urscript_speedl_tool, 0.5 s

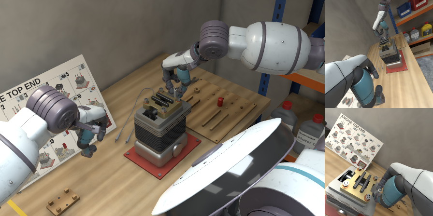R 34 744 968, 0 100 0, -76 0 65, 2, tips 22 42 152, 24 73 155, 9 56 87. L -194 739 717, -1 100 0, -27 0 -96, 12, tips 24 -35 134, 26 -81 136, 9 -54 93. Base. Camera 1786, -1 65 76, 100 1 0

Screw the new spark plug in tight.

speedl(in_tool([0.000, 0.000, 0.000, 0.00, 0.00, 0.00]), a=5) # right
rq_move(255) # right
set_thumb([-0.029, 0.020, 0.000]) # right
set_index([0.027, -0.017, 0.000]) # right
set_middle([0.000, 0.000, 0.000]) # right
speedl(in_tool([0.000, 0.000, 0.000, 0.00, 0.00, 0.00]), a=5) # left
rq_move(229) # left
set_thumb([0.000, 0.000, 0.000]) # left
set_index([0.000, 0.000, 0.000]) # left
set_middle([0.000, 0.000, 0.000]) # left
set_base([0.000, 0.000, 0.000])
